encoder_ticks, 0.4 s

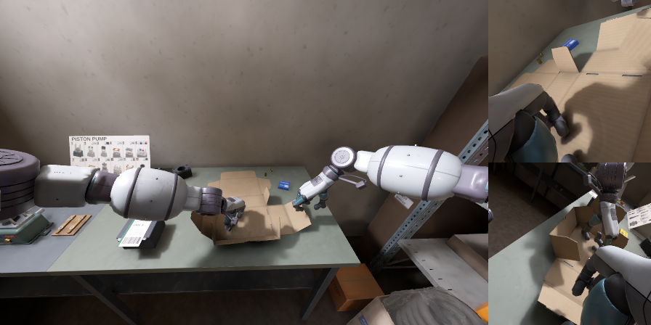R joints 111 57 -102 92 121 -61 -73, 689 -271 78, 0 -5 -100, -10 99 -5, 26, tips 24 26 133, 25 90 135, 9 54 93. L joints 113 39 -116 110 40 -43 68, 688 38 -1, 0 0 -100, -87 50 0, 16, tips 23 -32 132, 26 -82 133, 9 -54 91. Torso joints 463. Base. Head 0 33. Camera 212 0 622, 84 0 -54, 0 -100 0
3314,2694,887,3095,3426,1353,1218,26,24,26,133,25,90,135,9,54,93,3332,2488,724,3299,2505,1556,2817,16,23,-32,132,26,-82,133,9,-54,91,463,0,0,2048,2047,2423

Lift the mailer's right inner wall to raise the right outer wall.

3261,2685,892,3057,3483,1383,1135,26,24,26,133,24,90,135,9,54,93,3327,2485,722,3294,2501,1555,2819,18,24,-31,133,26,-85,135,9,-54,90,462,0,0,2048,2047,2423
